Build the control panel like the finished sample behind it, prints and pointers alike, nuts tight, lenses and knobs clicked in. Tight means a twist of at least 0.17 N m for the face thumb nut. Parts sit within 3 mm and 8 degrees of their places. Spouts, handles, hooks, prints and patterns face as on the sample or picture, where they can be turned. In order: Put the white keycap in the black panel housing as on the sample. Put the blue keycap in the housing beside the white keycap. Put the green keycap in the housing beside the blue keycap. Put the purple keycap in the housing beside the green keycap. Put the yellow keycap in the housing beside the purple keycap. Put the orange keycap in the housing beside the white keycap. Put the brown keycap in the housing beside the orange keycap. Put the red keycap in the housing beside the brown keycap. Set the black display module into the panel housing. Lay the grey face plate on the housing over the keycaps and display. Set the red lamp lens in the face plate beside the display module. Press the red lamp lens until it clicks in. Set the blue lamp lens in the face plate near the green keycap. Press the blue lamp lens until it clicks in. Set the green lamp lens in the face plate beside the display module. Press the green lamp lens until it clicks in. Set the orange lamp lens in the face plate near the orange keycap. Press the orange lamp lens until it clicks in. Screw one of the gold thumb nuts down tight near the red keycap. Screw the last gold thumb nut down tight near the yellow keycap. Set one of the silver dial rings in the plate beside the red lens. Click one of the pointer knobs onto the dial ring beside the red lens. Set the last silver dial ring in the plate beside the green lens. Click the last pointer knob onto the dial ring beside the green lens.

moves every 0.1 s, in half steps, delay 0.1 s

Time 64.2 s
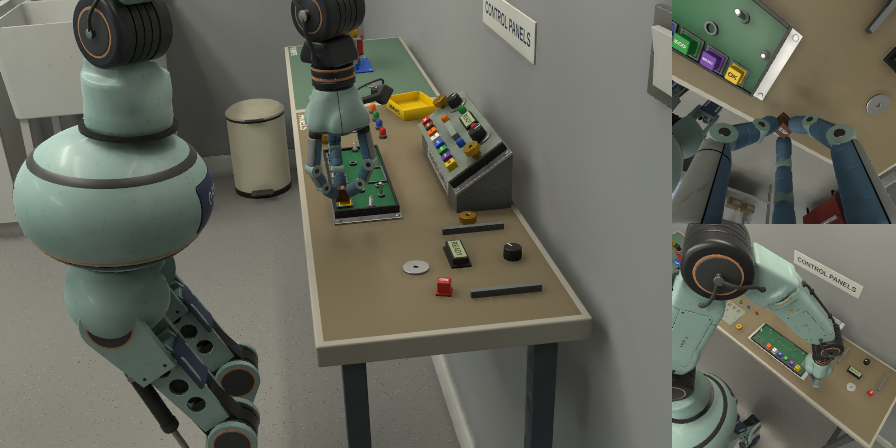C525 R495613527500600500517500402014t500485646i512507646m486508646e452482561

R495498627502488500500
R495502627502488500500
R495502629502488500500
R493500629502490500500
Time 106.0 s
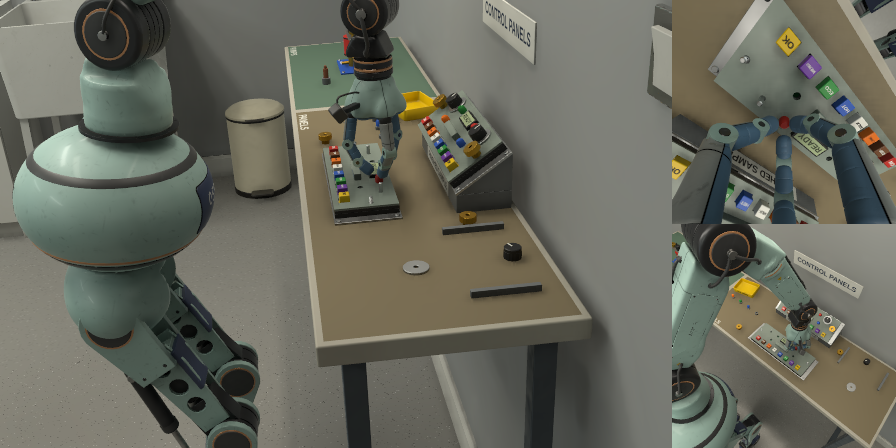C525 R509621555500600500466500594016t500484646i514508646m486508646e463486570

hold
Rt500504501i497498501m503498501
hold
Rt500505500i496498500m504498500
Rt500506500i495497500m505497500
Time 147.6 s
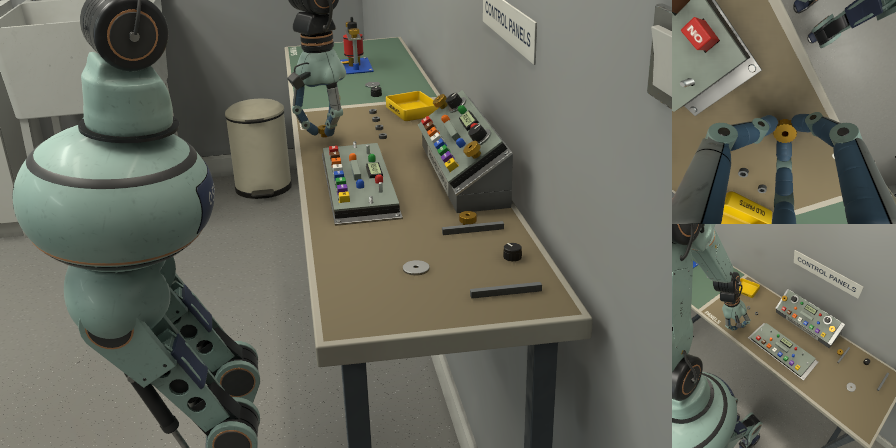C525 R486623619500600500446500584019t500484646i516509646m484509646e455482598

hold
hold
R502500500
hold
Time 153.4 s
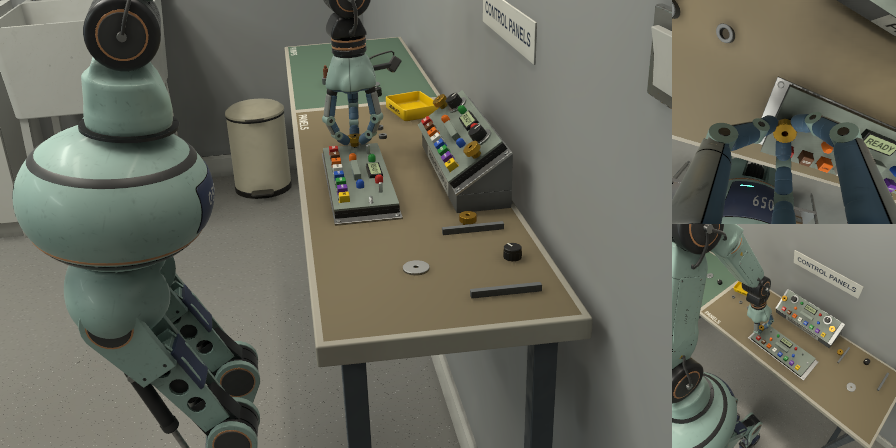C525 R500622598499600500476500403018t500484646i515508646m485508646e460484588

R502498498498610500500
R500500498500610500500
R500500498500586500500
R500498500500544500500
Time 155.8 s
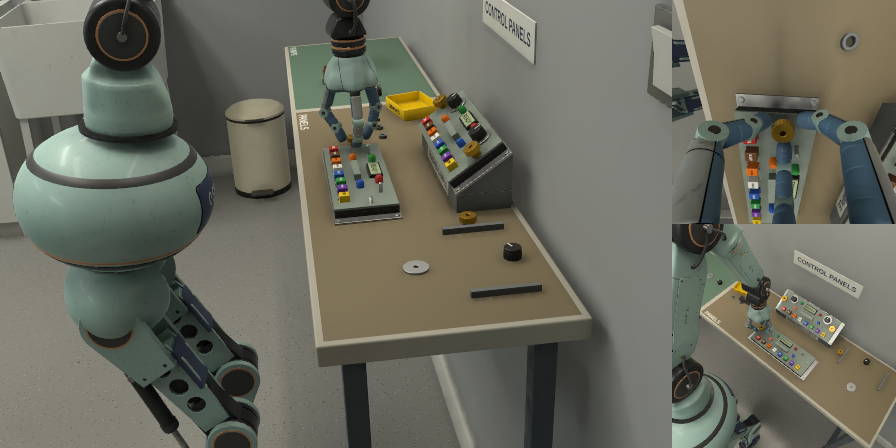C525 R501622598500600500598500482032t500476646i521512646m480512646e459484589

R500500500500388500500
R500500500500388500500
R500500500500388500500
R500500500498388500500
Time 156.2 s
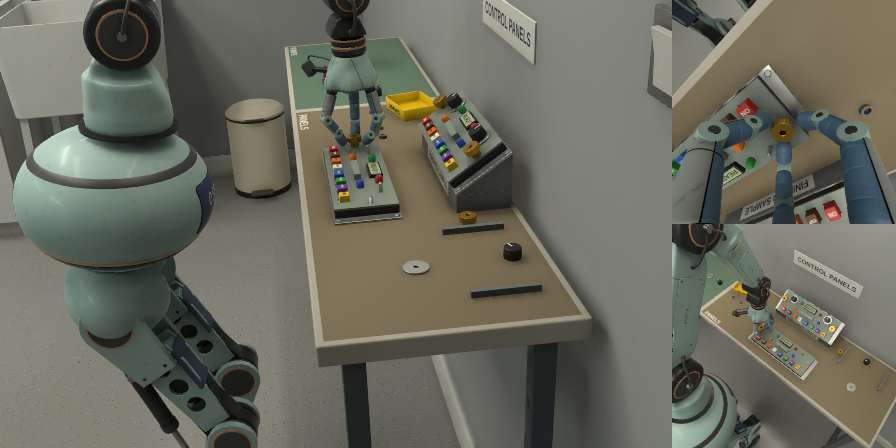C525 R501622598500600500578500562032t500476646i521512646m480512646e459484588

R500500500498388500500
R500500500500388500500
R500500498500388502500
R500500500500390500500
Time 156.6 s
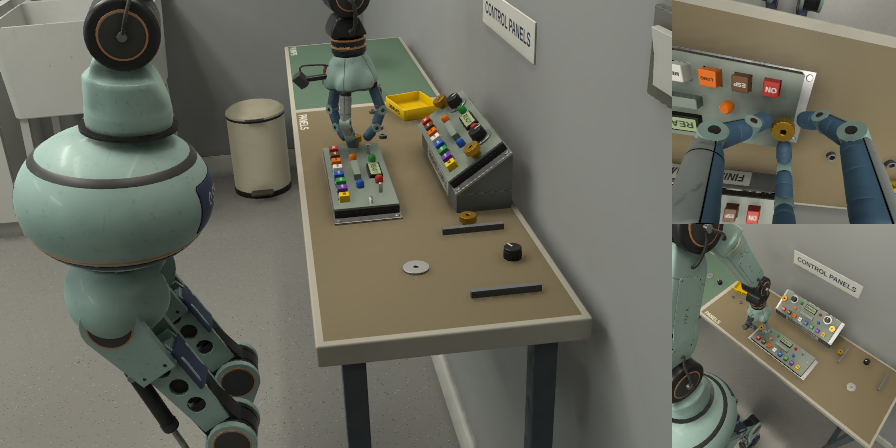C525 R501622598500600500506500600032t500476646i521512646m480512646e460484589

R500500500500388500500
R500500500500388500500
R500500500500388500500
R500500500500390500500
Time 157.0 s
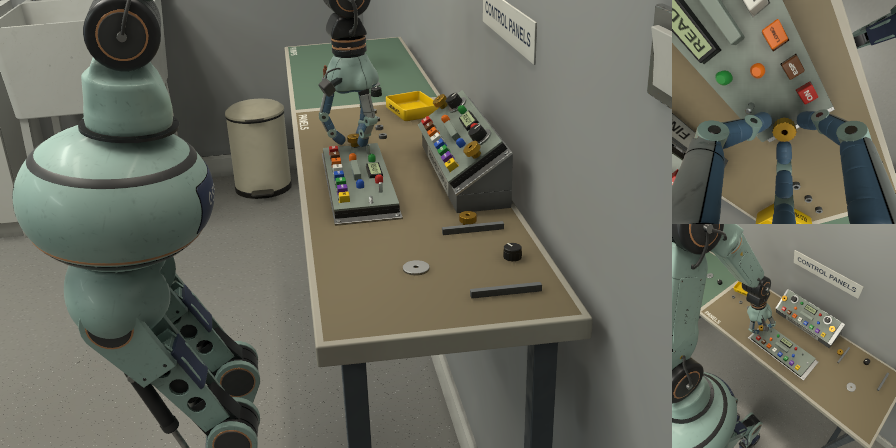C525 R501622598499600500430499571032t500476646i521512646m480512646e460484588

R500500500500386500500
R500500500500394500500
R500500500500436500500
hold
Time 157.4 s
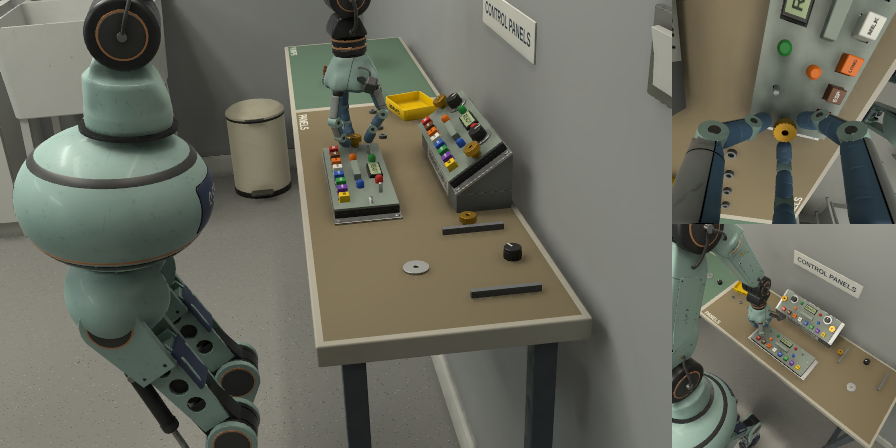C525 R501622597499600500400499502032t500476646i521512646m480512646e460484589

R500500500500496500500
hold
hold
R500500500500504500500t500505500i496498500m503498500
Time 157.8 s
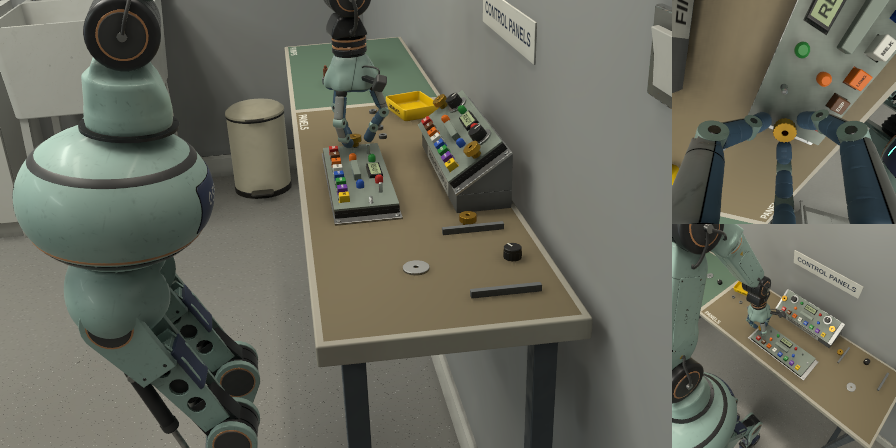C525 R501622598499600500400499497032t500476646i521512646m480512646e460484589

R500500500500506500500
R500500500500510500500i496498500
R500500500500520500500t500505500i496498500m503498500
R500500500500540500500i496498500m503498500
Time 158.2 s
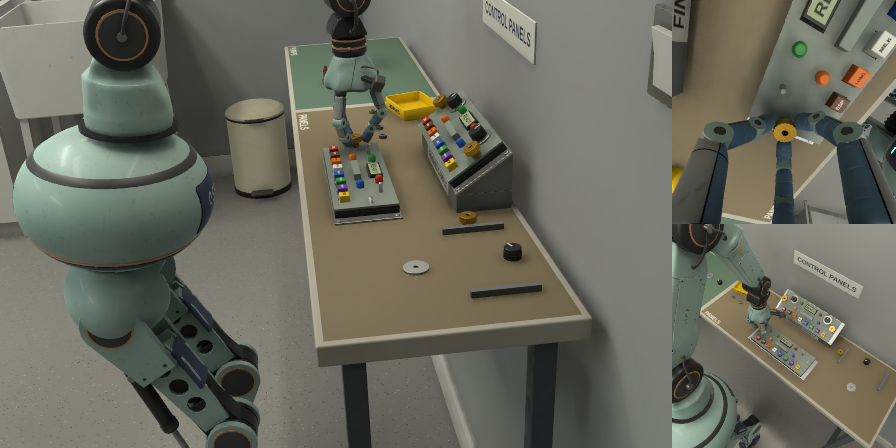C525 R501622597499600500400499503024t500481646i518510647m482510646e460484589

R500500500500562500500t500505500i500501500m503498501
R500500500500582500500t500503499i495498498m503498499
R500500500500596500500t500509495i487493493m510494494
R498502500500604500500t500514492i481489489m516490490
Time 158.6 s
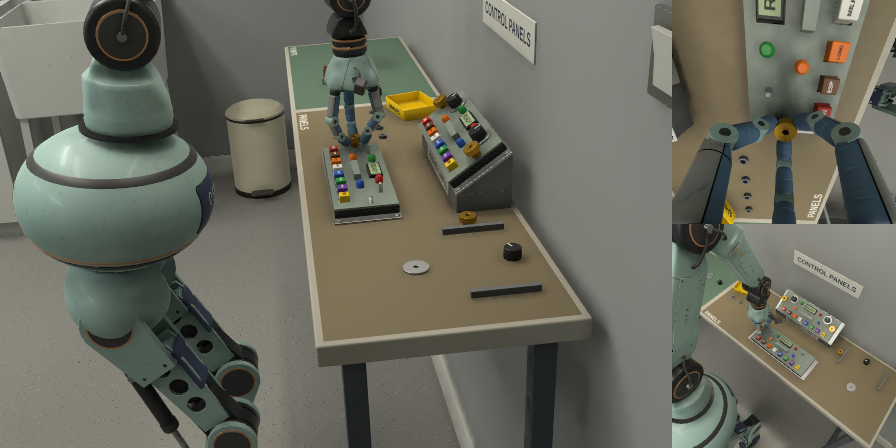C525 R501622598499600500415499552020t500483647i517510647m484509647e460484588

R498500500500606500500t500516491i479488487m518490488
R498498500500606500500t500515492i480489488m517491490
R498498502500606500500
R498498502500606500500
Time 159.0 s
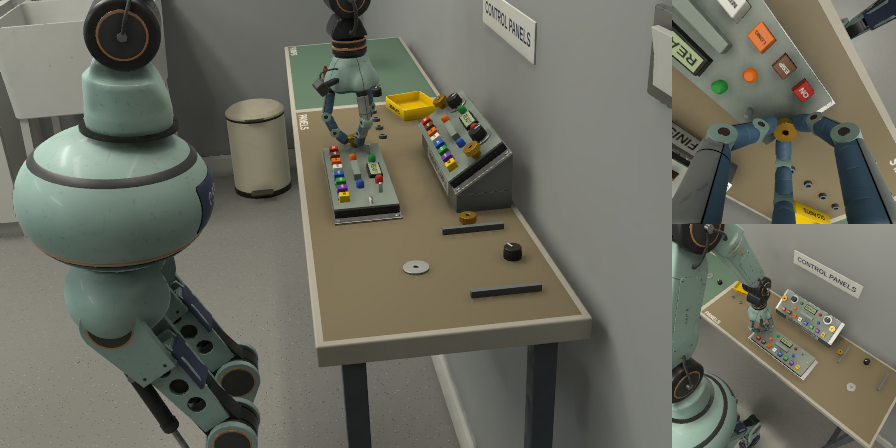C525 R501622597500600500477500597017t500484646i516509646m486508645e460484588

R500498502500606500500
R500498502500606500500
R500498502500606500500
R500498502500604500500
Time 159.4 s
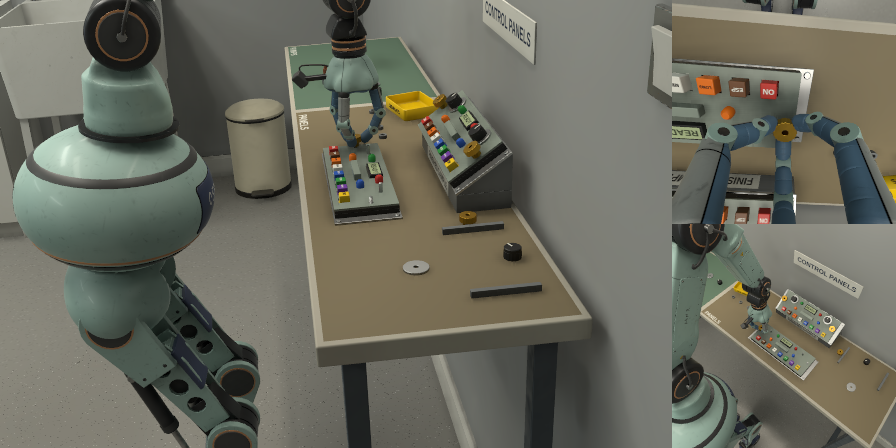C525 R501622597500600500554500584017t500484646i516509646m486507645e460484589

R499498504500604500500
R501498504500606500500
R502498502500606498500
R502498502500608498500i482488489m518493490
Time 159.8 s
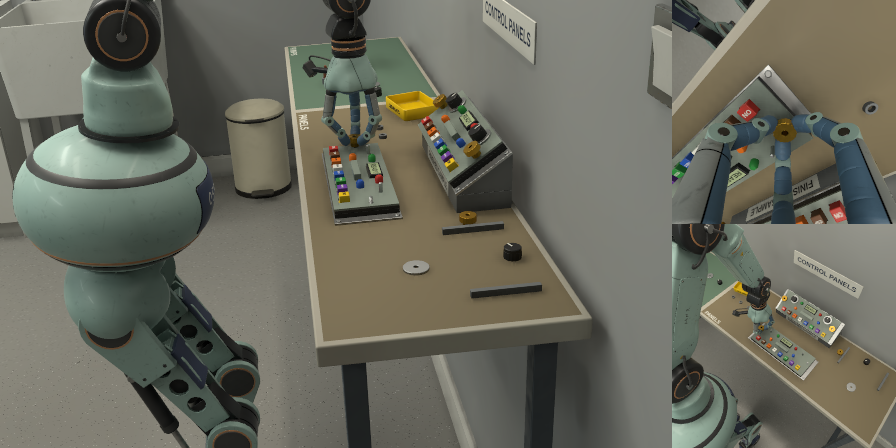C525 R500623597499600500598501522017t500484646i515509646m485507645e460484589

R502498502500608500500
R504498503500606500500
R504498503500606498500
R504498503500604498500
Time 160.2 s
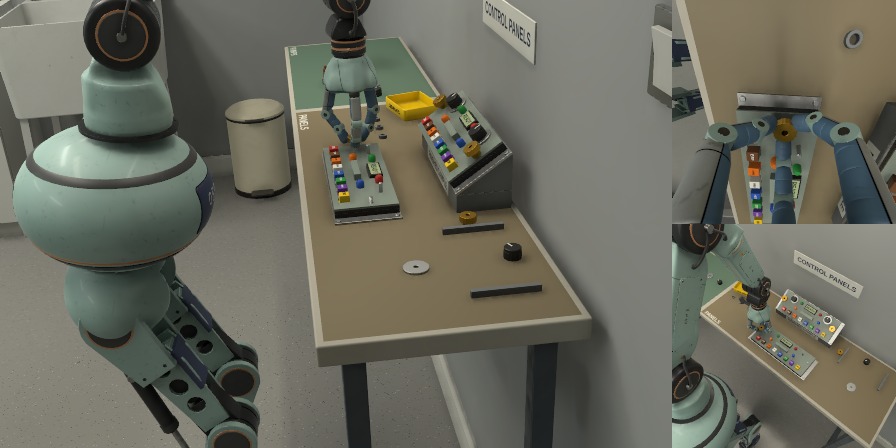C525 R500623597499600500584501445017t500484646i516508646m486508645e460484589

R504498503500606498500
R504498501500606500500
R504498501500606500500
R504498501500606498500
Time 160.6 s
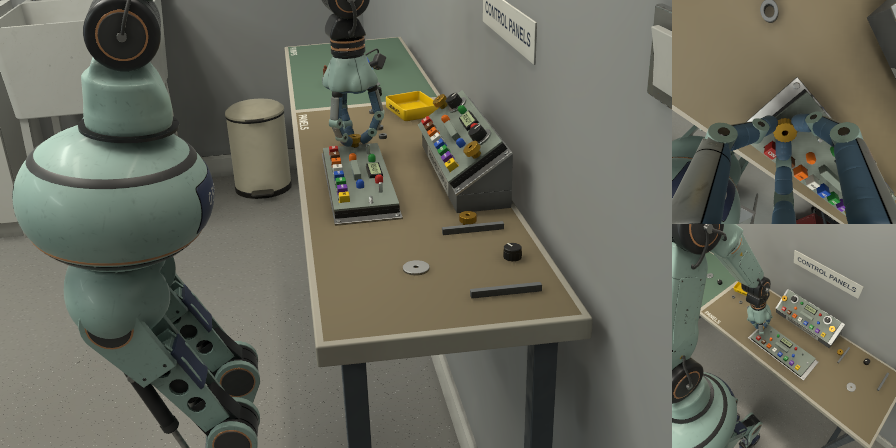C525 R500623597499600500520500402017t500484646i516508646m486508645e460484589

R504498501500606498500
R504498499500604500500
R504498499500606500500
R502498498498606500500
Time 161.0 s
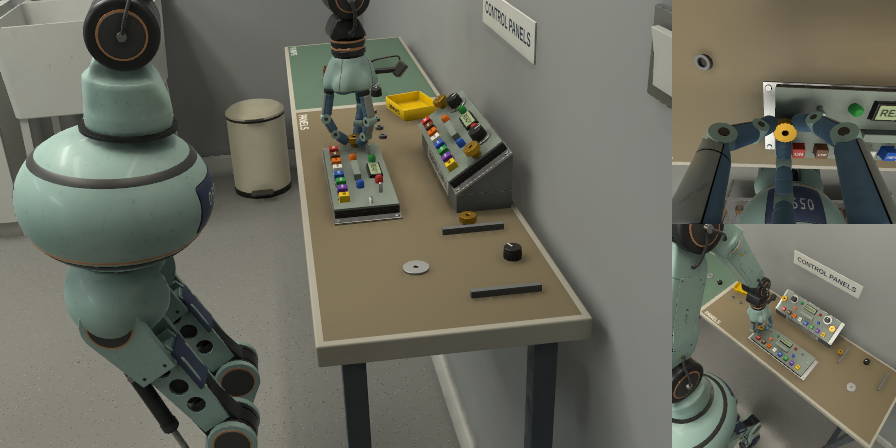C525 R500623598499600500444500417017t500484646i516508646m486508645e460484589

R502498498498600500500
R502498498500560500500
hold
hold
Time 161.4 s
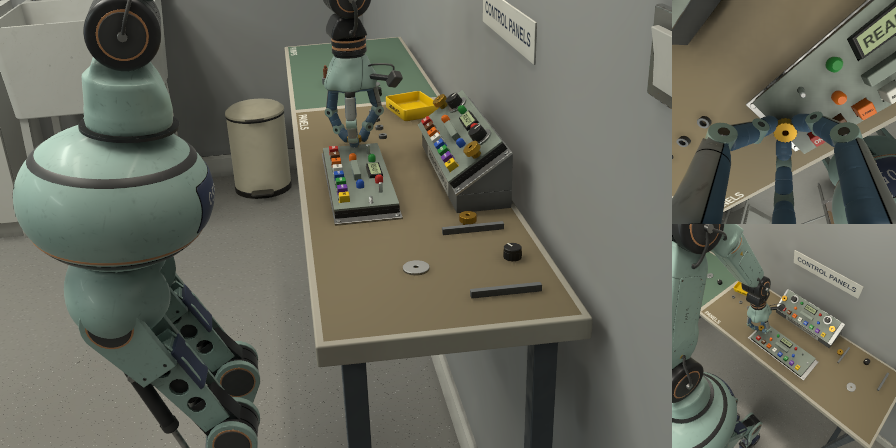C525 R500623598499600500408499461017t500484646i516508646m486508645e460484589

R500500500500500500500
hold
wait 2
R500498498t500513494i484490491m514493492
R500498498500496500500t500505498i493495497m506497497
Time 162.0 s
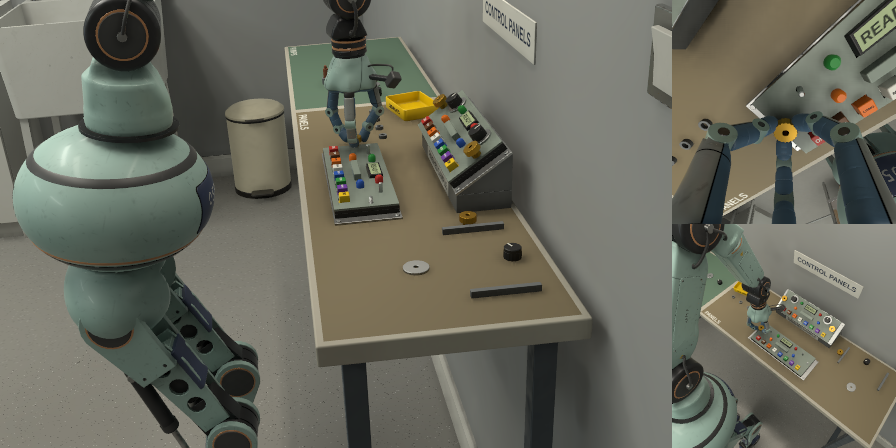C525 R500623598499600500408499461018t500484646i516508646m486508645e460484589

R500498498500490500500t500499500i501500500m499500500
R500498498500480500500t500497500i502501500m498502500
R500500498500452500500t500496500i504502500m497503500
R500500498500422500500
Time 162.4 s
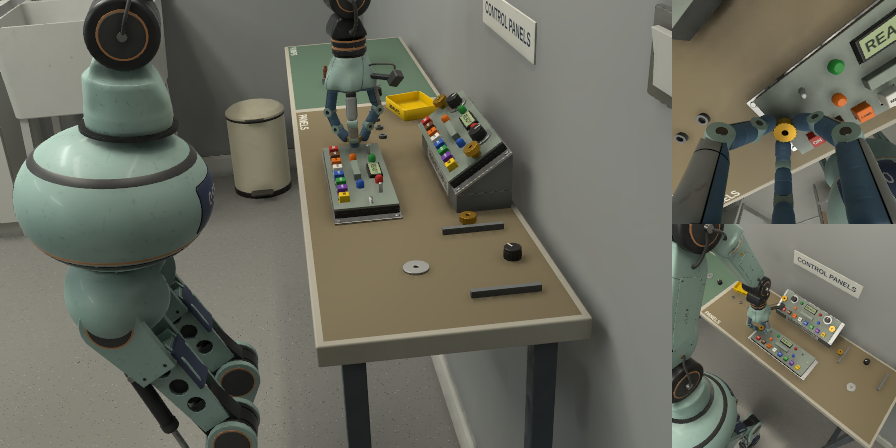C525 R500622598499600500417499444024t500481646i518510646m483509646e460484589

R500500500500402500500i502501500
R500500500500392500500t500498500m499501500
R500500500500390500500t500497500i500501500m498501501
R500500500500388500500
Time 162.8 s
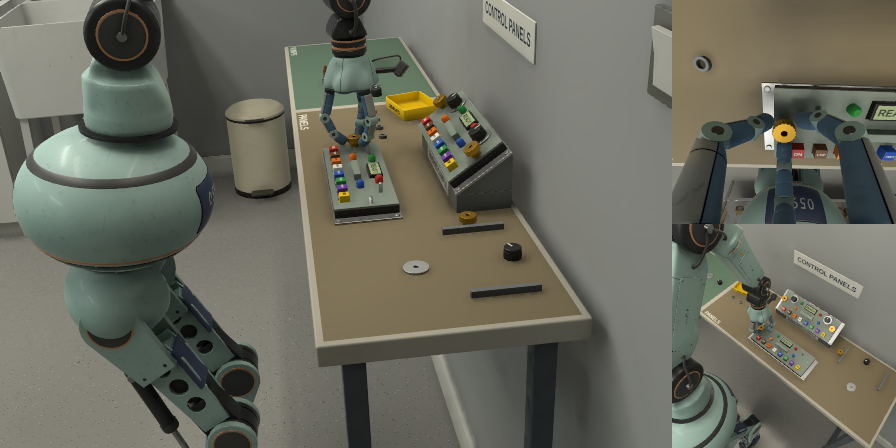C525 R500622597499600500479499402028t500478646i520511646m481511646e460484589

R500500500500386500500
R500500500500388500500
R500500500502388500500m499500500
R500500500502388500500
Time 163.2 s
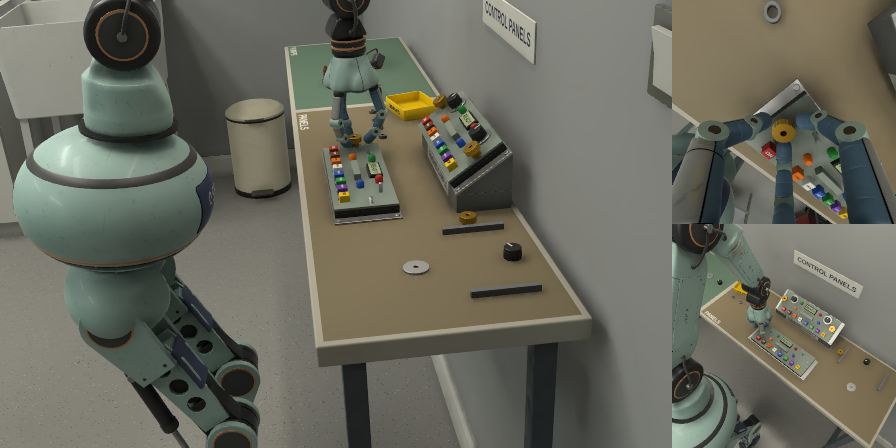C525 R500622597500600500560500420030t500476646i520512646m480512646e460484589

R500500500500388500500
R500500500500386500500
R500500500500386500500i501500500
R500500500500388500500
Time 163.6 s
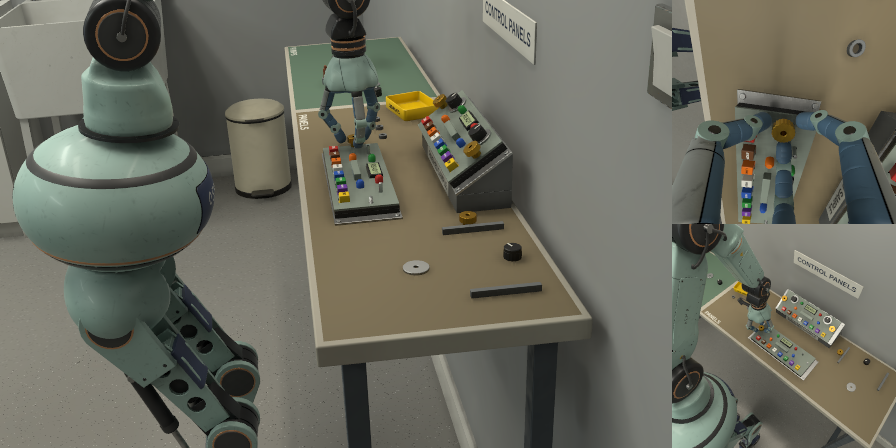C525 R500622597500600500600500492031t500476646i520512647m480512646e460484588

R500500500500388500500
R500500500500388500500
R500500500498388500500
R500500500498386500500
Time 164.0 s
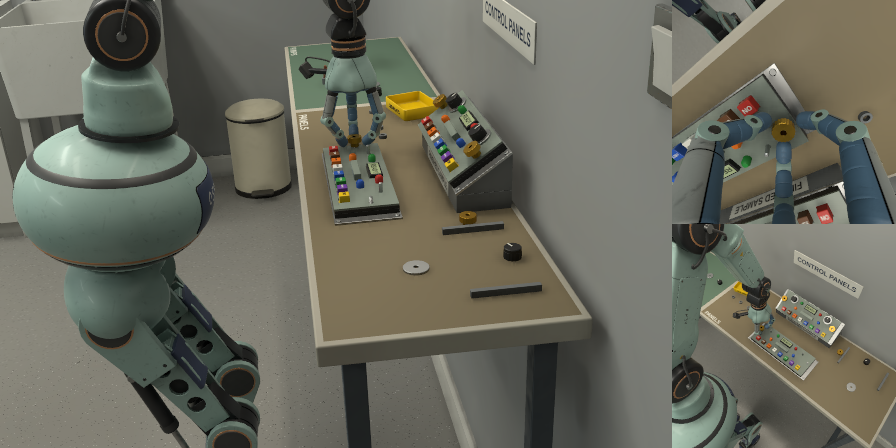C525 R500622597500600500573500569031t500476646i521512647m479512646e460484589

R500500500500386500500
R500500500500390500500
R500500500500388500500
R500500500500388500500
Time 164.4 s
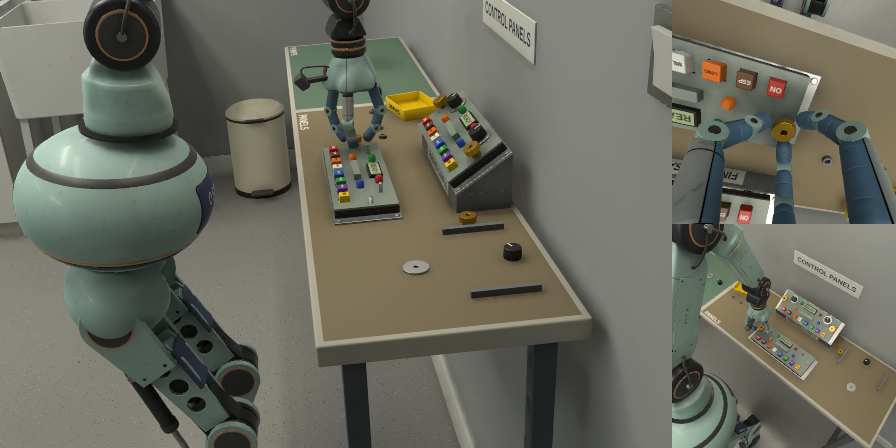C525 R500622597500600500496500600031t500476646i521512647m479512646e460484589

R500500500500388500500
R500500500500386500500
R500500500500388500500
R500500500498388500500
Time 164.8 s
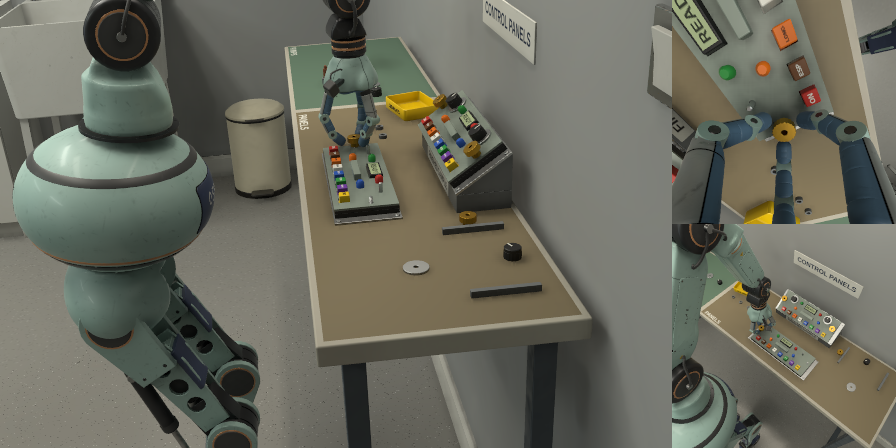C525 R500622597500600500423499564031t500476646i521512647m479512646e460484588

R500500500498388500500
R500500500500396500500
R500500500500434500500
R500500500500476500500
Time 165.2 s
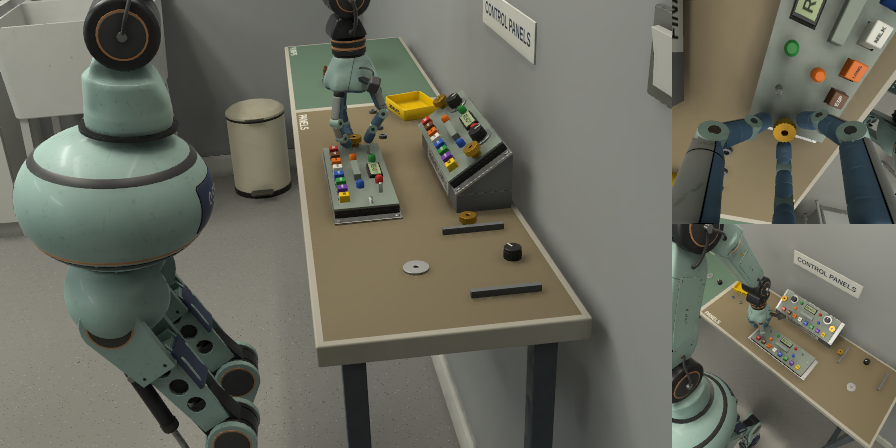C525 R500622597500600500400500500031t500476646i521512647m479512646e460484589

hold
hold
R500500500500502500500t500505500i496498500m504498500
R500500500500506500500
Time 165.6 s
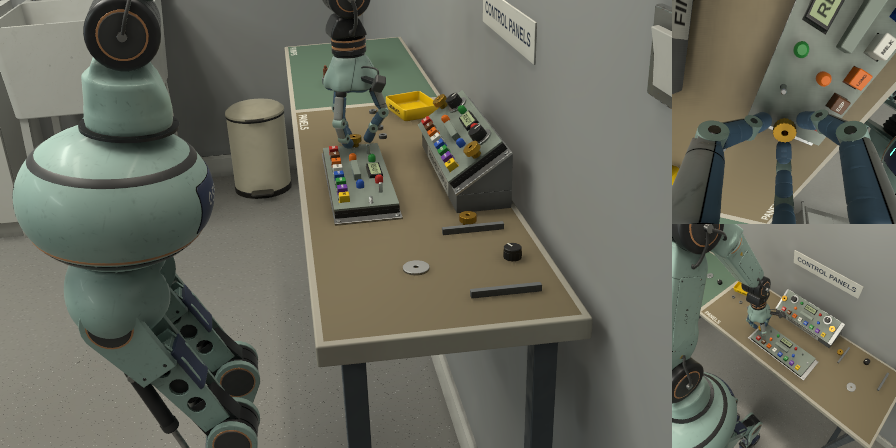C525 R500622598500600500400500498030t500477646i521511647m480511646e460484589

R500500500500512500500i496498500m504498500
R500500500500518500500t500505500i495498500m504498500
R500500500500538500500i499500500m504498500
R500500500500562500500t500500501m502499500
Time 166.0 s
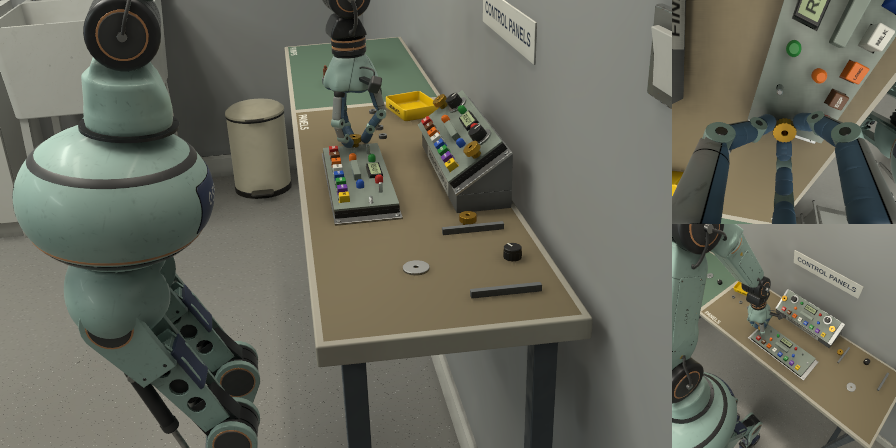C525 R500622597500600500401500515021t500482647i517510647m484510647e460484589

R500500500500584500500t500505497i491495496m507495496
R500500500500598500500t500510494i485492492m512491492
R500500500500602500500t500513493i483490491m515489490
R500500500500606500500t500514493i482490490m516488490
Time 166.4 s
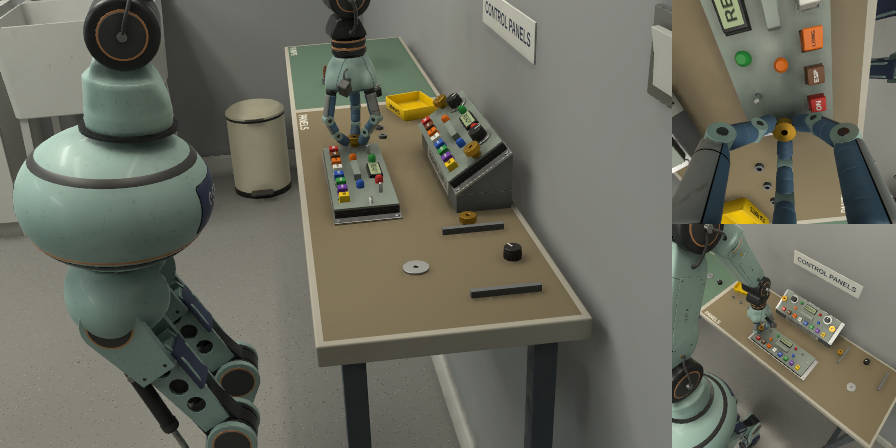C525 R500623598500600500434500575018t500483646i516509646m486509646e460484589

R500500500500604500500t500516492i481489489m518488489
R500498500500606500500
R500498500500606500500
R500498500500606500500m517488489
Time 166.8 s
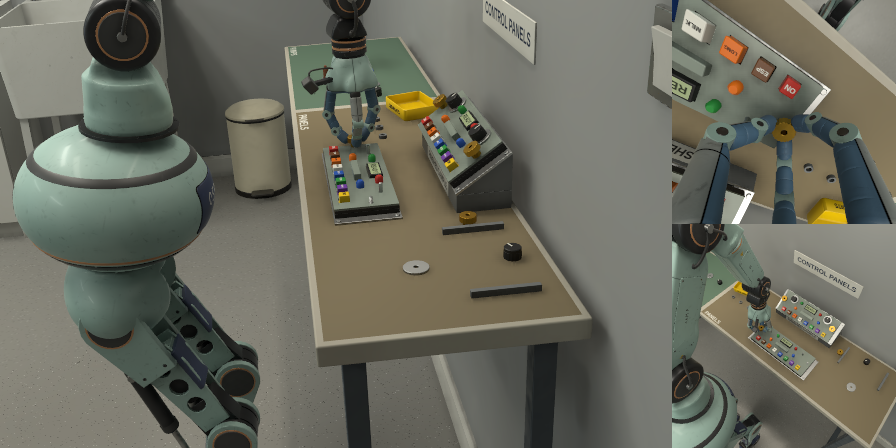C525 R501623597499600500507500600018t500483646i515508646m486509646e460484589

R500498500500606500500
R500498500500606500500
R500498500500606500500
R500498502500606500500
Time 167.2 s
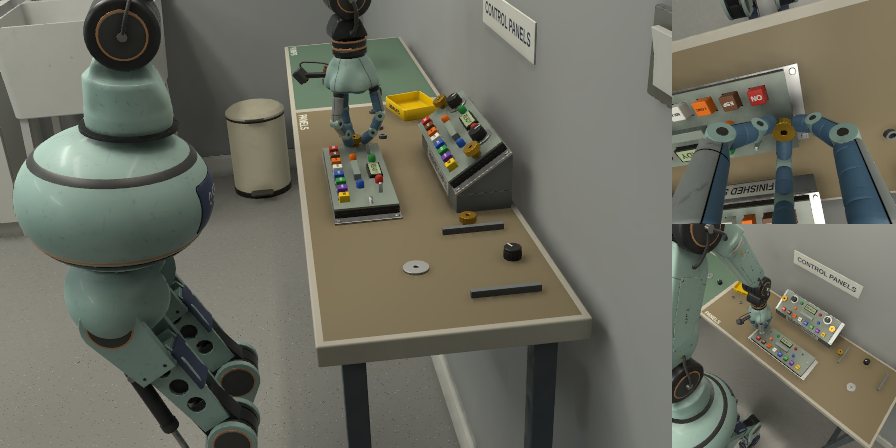C525 R501623597499600500575501566018t500483646i515508646m486508646e460484589

R500498502500606498500
R500498502500606498500
R500498502500606500500
R500498502500606500500
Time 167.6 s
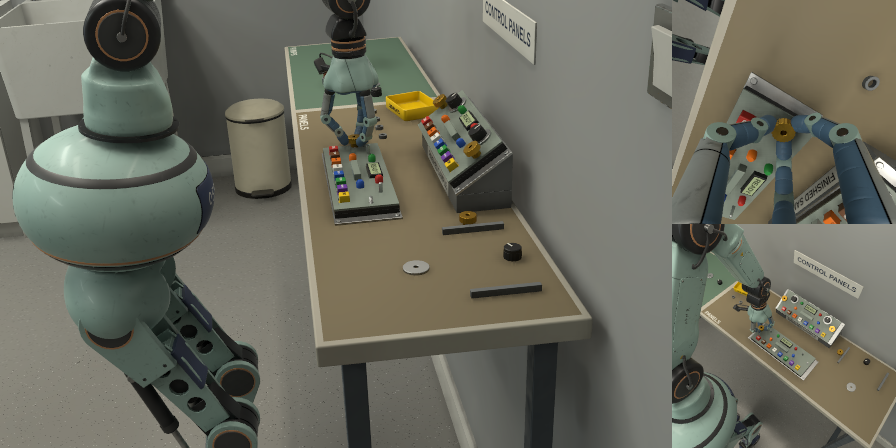C525 R500623597500600500600500492018t500483646i514509646m485508646e460484589

R500498502500606500500i483489490m518488489
R502498502500604500500
R502498502500606500500
R502498502500606498500
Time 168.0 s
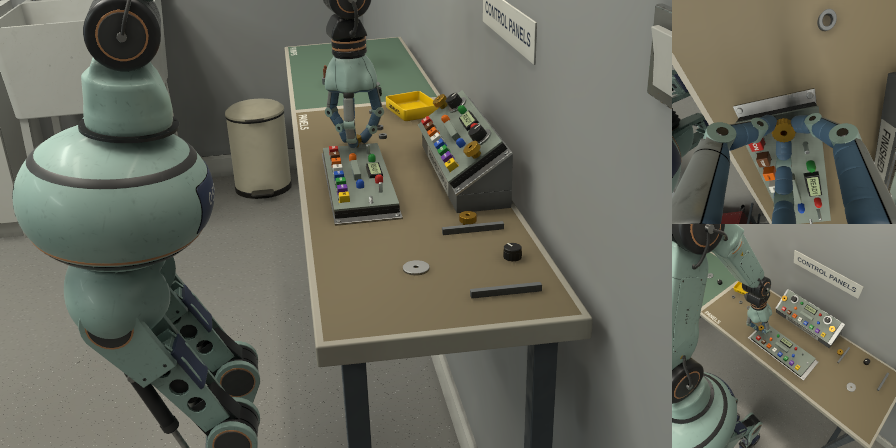C525 R500623597499600500564500423018t500483646i514509646m485508646e460484589

R502498502500606498500i484488490m518487488
R502498502500606500500
R502500502500606500500
R502500502500604498500
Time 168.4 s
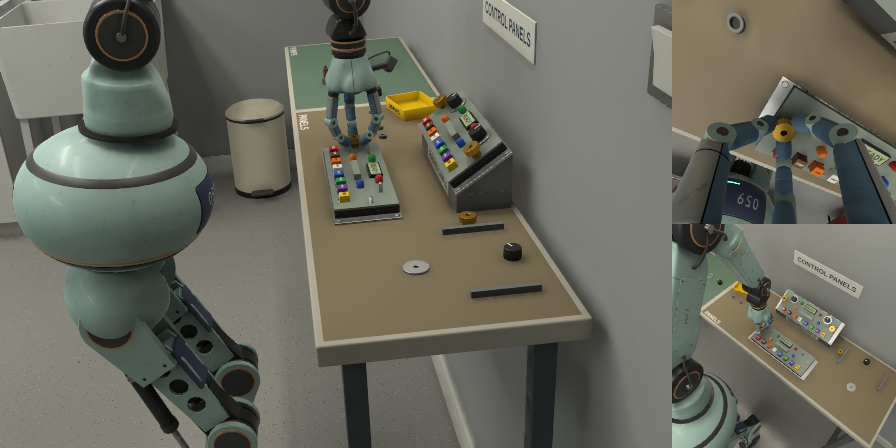C525 R500623597499600500491500400018t500483646i515509646m485508646e460484589

R502498500500606498500
R502498500500604500500
R504498501500606500500
R502498500500598500500
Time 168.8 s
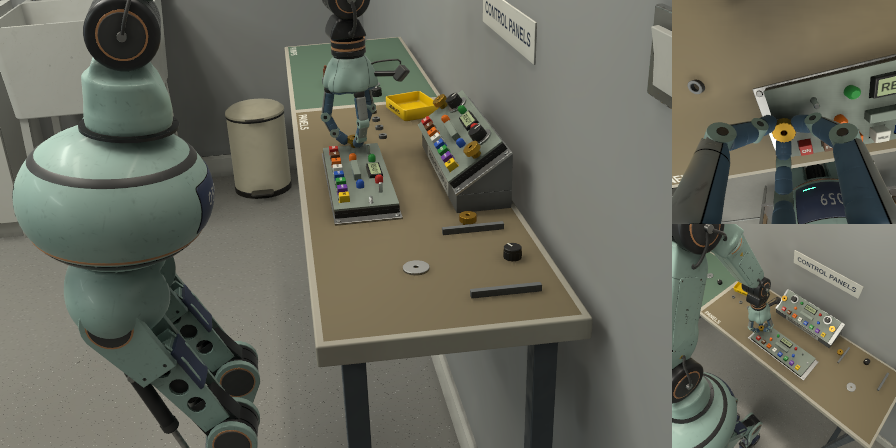C525 R500623597499600500423499436018t500483646i515509646m485508646e460484589

R502498500500562500500
R502498500500522500500
Rt500514493i486488491m516489490
Rt500516492i484487490m518488489
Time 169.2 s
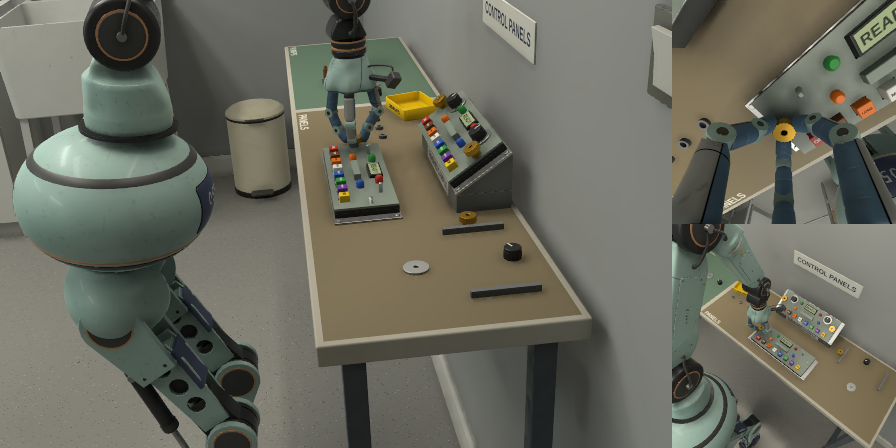C525 R500623598499600500408499460018t500483646i515508646m485508646e460484589

Rt500512494i487490492m514491492
Rt500504498i495497498m505497498
R502498500500496500500t500499500i501501500m499500500
R502500500500490500500t500497500i502502500m497501500
R502500500500478500500t500495500i504502500m496502500
R502500500500450500500
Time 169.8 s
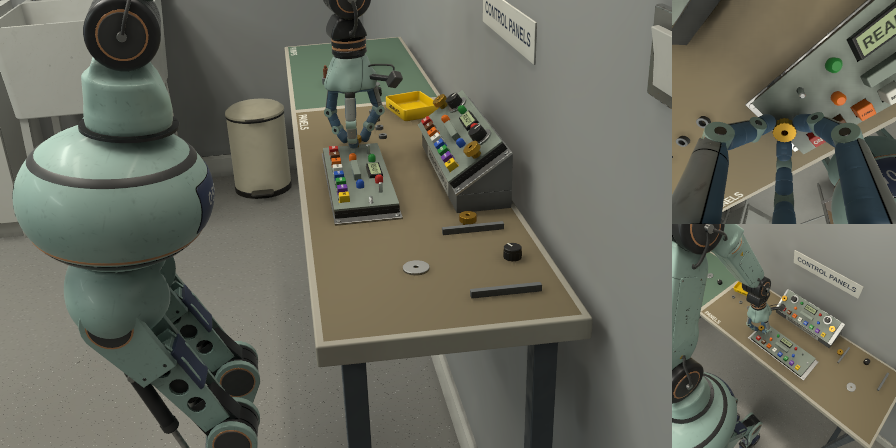C525 R501623598499600500412499453024t500480646i517511647m482510646e460484589

R500500500500422500500t500498500
R498500500500402500500t500499500m498501500
R500500500500392500500t500499500i501501500
R500500500500388500500
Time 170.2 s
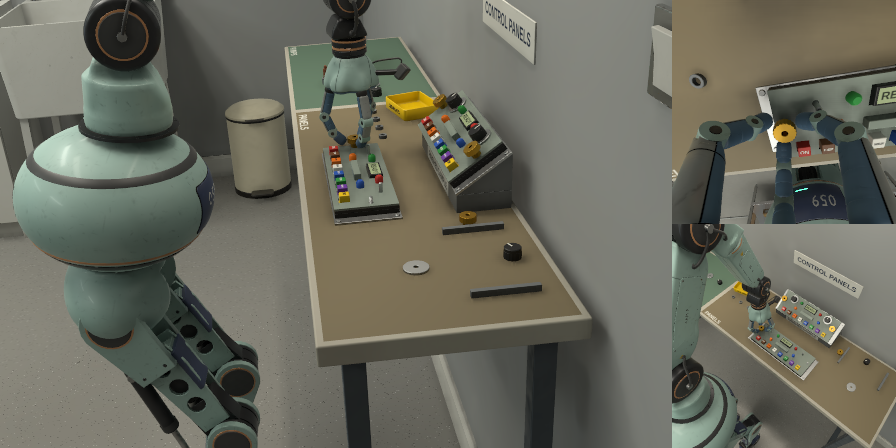C525 R501623598499600500461499408030t500477646i520511647m480511647e460484589

R500500500500386500500
R500500500500388500500
R500500500500388500500
R500500500502388500500
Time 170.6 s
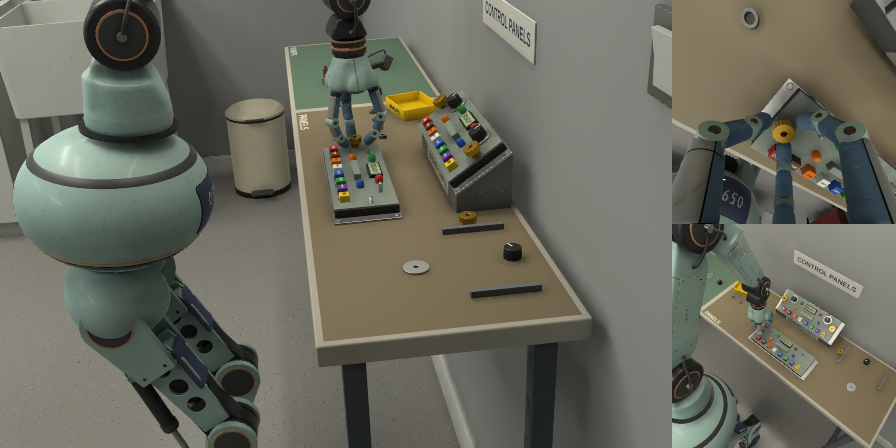C525 R501623598500600499543500410031t500477646i520512647m480512647e460484589

R500500500502388500500
R500500498500390500500
R500500500500388500500
R500500500500386500500
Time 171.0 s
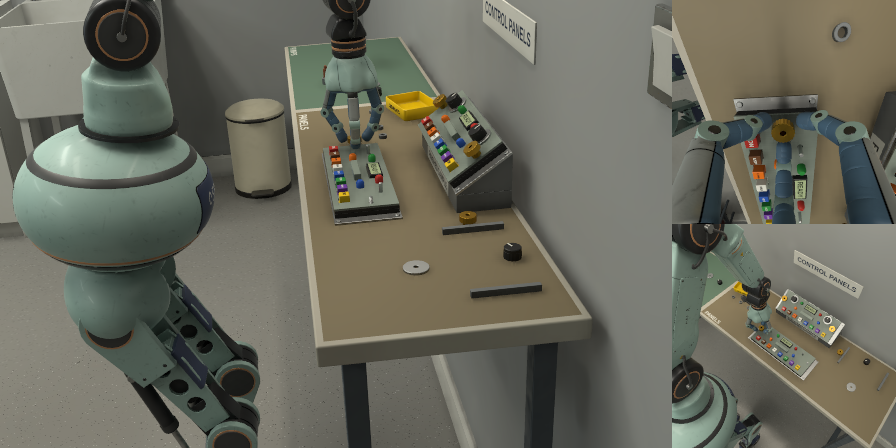C525 R501623598500600500596500472031t500477646i520512647m479512647e460484589

R500500500500388500500
R500500500500390500500
R500500500500388500500
R500500500498386500500
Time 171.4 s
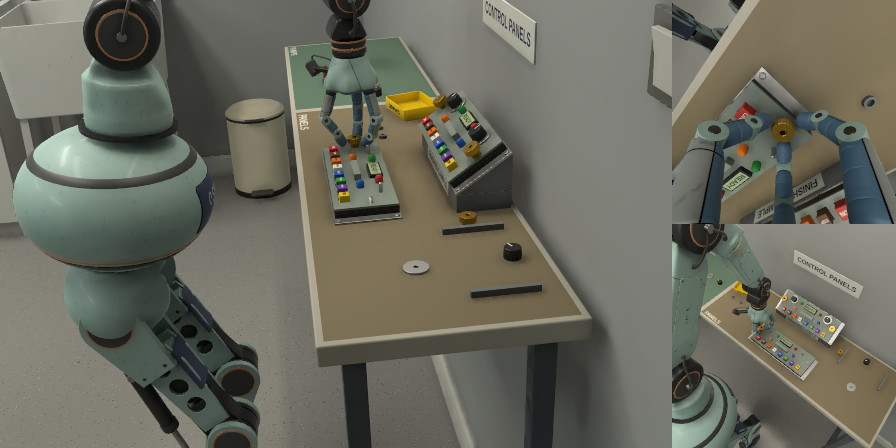C525 R501623598500600500585500552031t500477646i520512647m479512647e460484589

R500500500498386500500
R500500500500390500500
R500500500500388500500
R500500500500386500500
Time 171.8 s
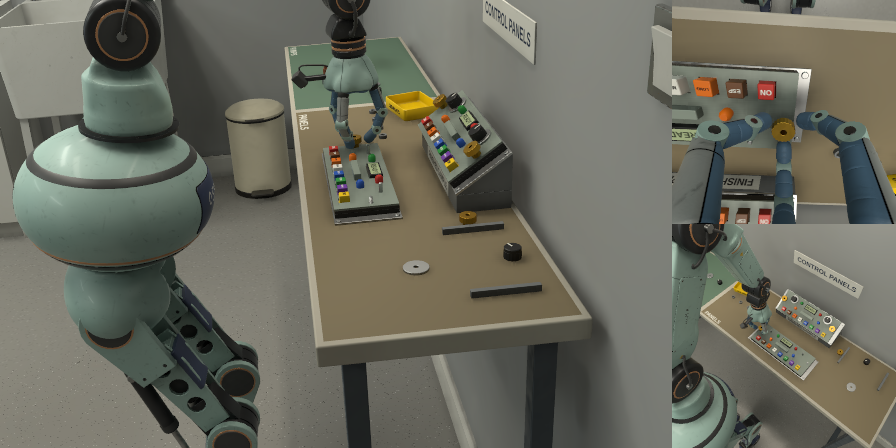C525 R501623597500600500517500599031t500477646i520512647m479512647e460484589

R500500500500388500500
R500500500500388500500
R500500500500388500500
R500500500500388500500
